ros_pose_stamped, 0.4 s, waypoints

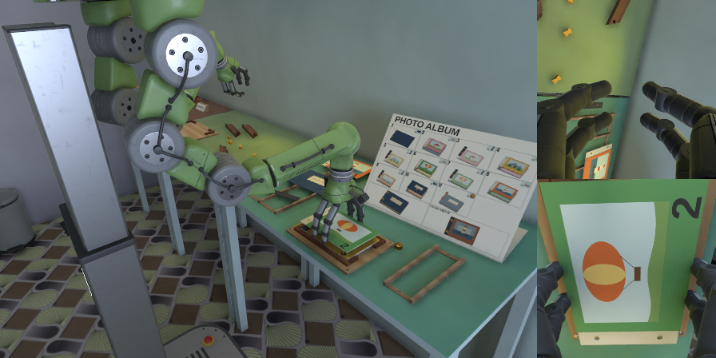R 432 -268 43, 0 0 -100, -100 0 0, 120, tips 18 -68 147, 18 68 147, -18 68 147, -18 -68 147. L 555 397 301, 63 26 -73, 70 21 68, 29, tips 18 23 146, 18 -23 146, -18 -22 146, -18 23 147. Base. Camera -175 -826 611, 50 73 -46, 81 -59 -5
right_pose: {position: {x: 0.4317, y: -0.2679, z: 0.0435}, orientation: {x: 0.705, y: -0.709, z: -0.002, w: 0.001}}
right_gripper: {position: 0.1201}
right_thumb: {thumb_x: 0.0184, thumb_y: -0.0680, thumb_z: 0.1475}
right_index: {index_x: 0.0184, index_y: 0.0681, index_z: 0.1474}
right_middle: {middle_x: -0.0184, middle_y: 0.0680, middle_z: 0.1471}
right_ring: {ring_x: -0.0184, ring_y: -0.0675, ring_z: 0.1469}
left_pose: {position: {x: 0.5551, y: 0.3971, z: 0.3008}, orientation: {x: 0.547, y: 0.753, z: 0.313, w: 0.190}}
left_gripper: {position: 0.0293}
left_thumb: {thumb_x: 0.0184, thumb_y: 0.0227, thumb_z: 0.1464}
left_index: {index_x: 0.0184, index_y: -0.0226, index_z: 0.1462}
left_middle: {middle_x: -0.0184, middle_y: -0.0223, middle_z: 0.1462}
left_ring: {ring_x: -0.0184, ring_y: 0.0231, ring_z: 0.1467}
base: {forward: 0.0000, left: 0.0000, turn_left: 0.000}

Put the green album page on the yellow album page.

right_pose: {position: {x: 0.4315, y: -0.2679, z: 0.0336}, orientation: {x: 0.707, y: -0.708, z: 0.000, w: 0.002}}
right_gripper: {position: 0.1055}
right_thumb: {thumb_x: 0.0184, thumb_y: -0.0570, thumb_z: 0.1499}
right_index: {index_x: 0.0184, index_y: 0.0518, index_z: 0.1510}
right_middle: {middle_x: -0.0184, middle_y: 0.0473, middle_z: 0.1510}
right_ring: {ring_x: -0.0184, ring_y: -0.0478, ring_z: 0.1502}
left_pose: {position: {x: 0.5559, y: 0.3978, z: 0.3002}, orientation: {x: 0.547, y: 0.753, z: 0.312, w: 0.190}}
left_gripper: {position: 0.0297}
left_thumb: {thumb_x: 0.0184, thumb_y: 0.0229, thumb_z: 0.1465}
left_index: {index_x: 0.0184, index_y: -0.0229, index_z: 0.1463}
left_middle: {middle_x: -0.0184, middle_y: -0.0227, middle_z: 0.1463}
left_ring: {ring_x: -0.0184, ring_y: 0.0235, ring_z: 0.1461}
base: {forward: 0.0004, left: -0.0006, turn_left: 0.000}
